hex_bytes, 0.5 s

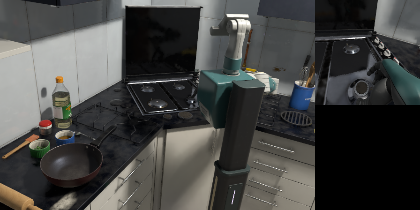R 284 799 1786, -48 86 15, 29 -1 96, 41, tips 15 8 124, 15 85 125, 6 44 74, -10 40 66, -22 40 59. Base. Camera 1751, 2 45 89, 100 -6 0

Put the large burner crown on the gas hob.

87A75C71B7D88028566177FF74E7F97FF8AF801800800800800800800800800800800800800
